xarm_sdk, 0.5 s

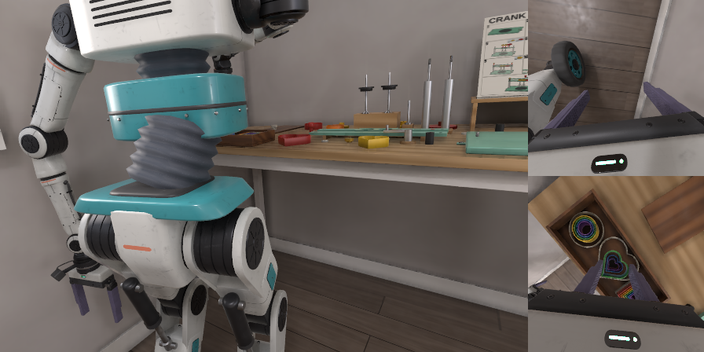R 556 132 904, 20 11 -97, 48 -88 0, 60. L 41 401 361, 0 0 -100, 0 100 0, 128. Base. Camera -530 -382 988, 91 32 -26, 31 -95 -7
right.set_servo_cartesian([555.6, 132.0, 903.5, 179.9, -13.0, 28.9])
right.set_gripper_position(400)
left.set_servo_cartesian([41.1, 400.7, 360.8, 180.0, 0.0, -179.9])
left.set_gripper_position(850)
base.move(0.0, 0.0, 0.0)

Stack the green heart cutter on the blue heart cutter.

right.set_servo_cartesian([555.6, 131.9, 884.8, 179.9, -12.9, 29.4])
right.set_gripper_position(368)
left.set_servo_cartesian([41.1, 400.6, 360.8, 180.0, 0.0, -179.9])
base.move(0.2, 0.1, 0.0)
